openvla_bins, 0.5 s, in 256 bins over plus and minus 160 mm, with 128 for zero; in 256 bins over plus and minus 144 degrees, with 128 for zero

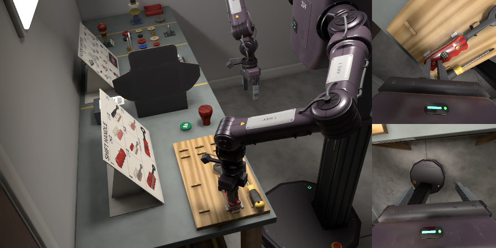R 287 -141 1615, 12 87 47, -23 -44 87, 110. L 154 237 1189, 10 78 62, 50 -58 65, 16. Base. Camera 1851, -10 -78 -62

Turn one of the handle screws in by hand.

128 128 128 128 128 128 255 128 128 128 123 85 95 38 128 128 128
